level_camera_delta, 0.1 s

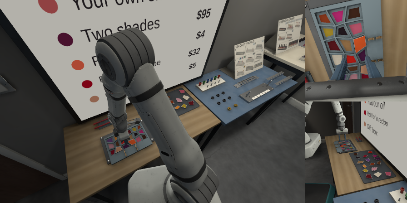R -159 709 347, 0 100 0, 39 0 -92, 43. Base. Camera 774, 0 74 67, 100 0 0

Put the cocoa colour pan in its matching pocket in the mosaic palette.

R544500544500508500500 B500500500
